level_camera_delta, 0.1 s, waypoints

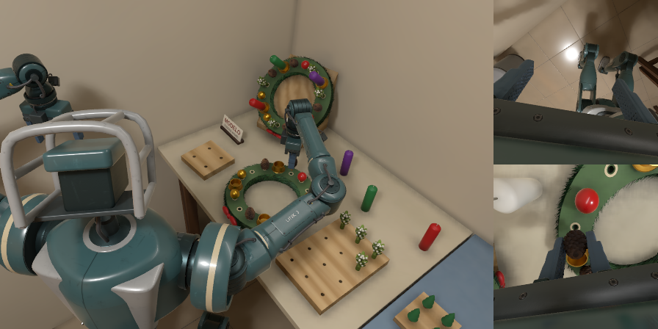R 171 828 900, 1 100 -2, -26 -2 -96, 29. L -488 632 756, 0 100 0, 98 0 -19, 110. Base. Camera 1716, 1 68 73, 100 -2 0

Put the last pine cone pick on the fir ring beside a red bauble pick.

R500506499501500501498 L500499500 B500500500
